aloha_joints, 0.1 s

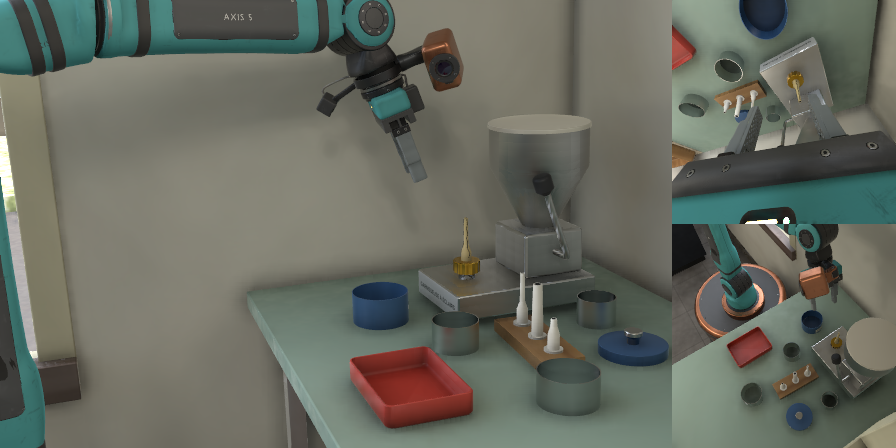R joints -9 -6 101 -9 68 28, 658 62 228, 32 -10 -94, 29 96 0, 60. Camera 97 -1112 495, 34 91 -26, 93 -36 -5
[-0.159, -0.110, 1.755, -0.161, 1.191, 0.490, 0.54]

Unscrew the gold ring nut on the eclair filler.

[-0.230, -0.113, 1.850, -0.365, 1.022, 0.795, 0.54]
